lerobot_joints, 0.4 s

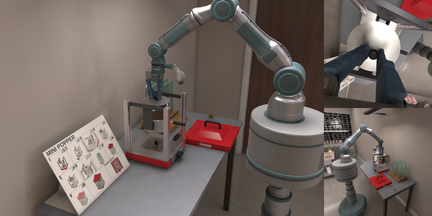R joints -17 41 88 0 51 -92, 621 174 337, 0 0 -100, -95 -32 0, 22. Torso joints 310. Base. Camera -417 1404 959, 59 -71 -39, -77 -64 0
{"j1.pos": -16.5, "j2.pos": 41.5, "j3.pos": 87.9, "j4.pos": -0.1, "j5.pos": 50.8, "j6.pos": -92.0, "grip.pos": 25, "t1.pos": 310.0, "forward.pos": 0.0, "left.pos": 0.0, "turn_left.pos": 0.0}

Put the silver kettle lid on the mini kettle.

{"j1.pos": -16.5, "j2.pos": 46.7, "j3.pos": 88.8, "j4.pos": -0.1, "j5.pos": 44.3, "j6.pos": -88.5, "grip.pos": 0, "t1.pos": 310.0, "forward.pos": -0.1, "left.pos": -0.1, "turn_left.pos": 0.0}
